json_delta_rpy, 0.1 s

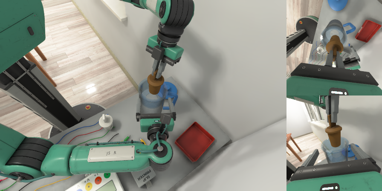R 587 108 1029, -42 89 -19, 90 43 3, 110. L 562 177 1110, -7 -24 -97, 96 -29 0, 10. Base. Camera 655 -168 1507, -21 50 -84, 91 41 2

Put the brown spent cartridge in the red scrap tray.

{"right": {"position": {"x": -4.5, "y": -8.0, "z": -2.0}, "rotation": {"roll": -3.5, "pitch": -2.0, "yaw": 0.6}, "grip": 0.64}, "left": {"position": {"x": 15.9, "y": -4.3, "z": 7.6}, "rotation": {"roll": 0.0, "pitch": -0.1, "yaw": 4.1}, "grip": 0.00}}
